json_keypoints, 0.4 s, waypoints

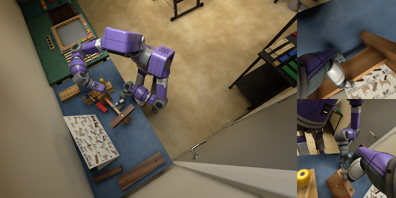R 354 -164 1002, 0 0 -100, -26 97 0, 6, tips 15 32 124, 15 62 126, 7 43 71, -10 41 66. L 411 -47 891, 97 -25 -1, 0 -2 100, 63, tips 15 -9 124, 21 -87 126, 4 -87 125, -13 -87 122. Base. Camera 585 457 2111, -29 -23 -93, -50 87 -6
{"right": {"points": [354.3, -163.5, 1122.0, 357.1, -176.6, 1002.0, 350.4, -151.4, 1001.9], "thumb": [15.3, 31.5, 124.4], "index": [15.3, 61.8, 125.8], "middle": [6.7, 43.4, 70.6], "ring": [-10.0, 40.5, 65.7]}, "left": {"points": [295.2, -16.7, 891.6, 411.4, -47.6, 932.4, 411.2, -46.1, 849.4], "thumb": [15.0, -8.9, 124.3], "index": [21.1, -86.8, 125.7], "middle": [4.2, -87.1, 125.2], "ring": [-12.7, -87.1, 121.5]}, "base": [0.0, 0.0, 0.000]}

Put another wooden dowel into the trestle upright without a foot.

{"right": {"points": [350.7, -150.7, 1125.7, 353.6, -163.8, 1005.7, 346.8, -138.7, 1005.7], "thumb": [15.4, 31.3, 124.4], "index": [15.3, 62.7, 125.8], "middle": [5.7, 43.3, 73.9], "ring": [-10.0, 40.4, 65.3]}, "left": {"points": [294.9, -16.6, 892.2, 411.0, -47.3, 926.0, 411.1, -46.1, 858.0], "thumb": [18.6, -62.9, 106.2], "index": [20.5, -53.4, 119.6], "middle": [5.0, -67.7, 122.0], "ring": [-12.4, -78.2, 120.9]}, "base": [0.0, 0.1, 0.000]}
